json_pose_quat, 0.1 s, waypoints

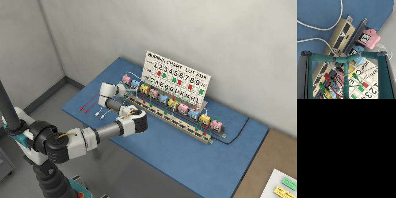R 730 -45 838, 70 -1 -71, 71 1 70, 0, tips 0 -3 165, 7 3 168, -7 3 168. Base. Camera -272 -955 2300, 52 40 -75, 57 -82 -4
{"arm": {"position": [0.730, -0.045, 0.838], "rotation": [0.272, 0.653, 0.655, 0.266], "gripper": 0.000, "thumb": [0.000, -0.003, 0.165], "index": [0.007, 0.003, 0.168], "middle": [-0.007, 0.003, 0.168]}, "base": [0.000, 0.000, 0.000]}

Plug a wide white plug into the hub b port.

{"arm": {"position": [0.732, -0.046, 0.834], "rotation": [0.271, 0.687, 0.616, 0.274], "thumb": [0.000, 0.002, 0.163], "index": [-0.003, -0.002, 0.161], "middle": [0.003, -0.001, 0.161]}}
